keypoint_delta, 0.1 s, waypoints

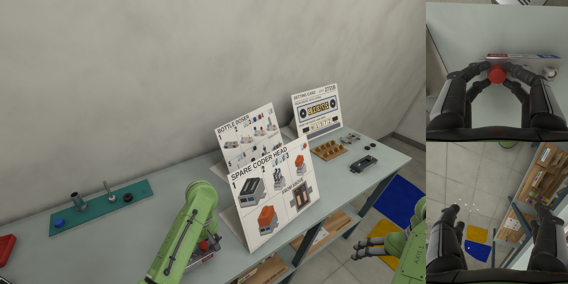R 490 626 249, 0 100 0, -78 0 63, 126, tips 18 -74 147, 18 74 147, -18 74 147, -18 -74 147. L -32 680 343, 0 100 0, -87 0 -49, 22, tips 18 19 147, 18 -19 147, -18 -19 147, -18 19 146. Base. Head 4 36. Camera 1595, 0 59 81, 100 0 0

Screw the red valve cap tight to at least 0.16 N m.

R500500500i500500500m500500500r500500500 L500500500509500482489500517t500501500i500499500m500499500r500501500 B500499500 E499500
